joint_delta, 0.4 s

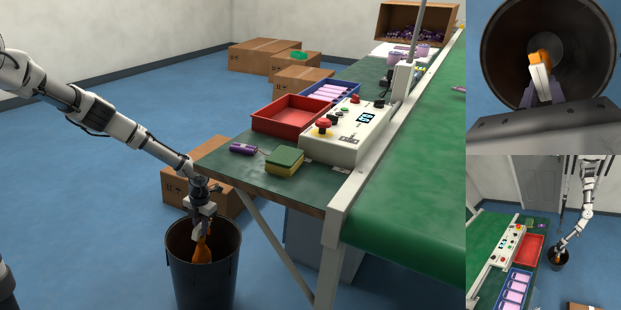R joints -19 54 115 53 -71 -51 -49, 726 -121 364, 0 0 -100, 1 -100 0, 24. Torso joints 563. Camera -21 -744 1167, 74 49 -47, 56 -83 1

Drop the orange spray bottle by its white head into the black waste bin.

R514489494472494510514476
